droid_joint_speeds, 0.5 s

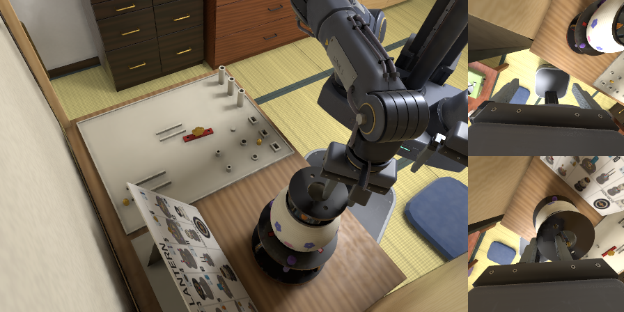R joints -3 54 45 60 -50 92 27, 565 -41 313, 0 0 -100, 28 -96 0, 36. L joints -27 20 -5 95 -17 74 28, 430 118 339, 0 0 -100, 0 -100 0, 110. Torso joints 524. Base. Camera 954 -69 861, -51 -28 -81, -55 83 7

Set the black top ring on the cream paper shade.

[0.02, 0.01, -0.01, 0.06, 0.00, -0.06, 0.02, 1.00, 0.00, 0.00, 0.00, 0.00, 0.00, 0.00, 0.00, 0.00, 0.000, 0.000, 0.000, 0.000]
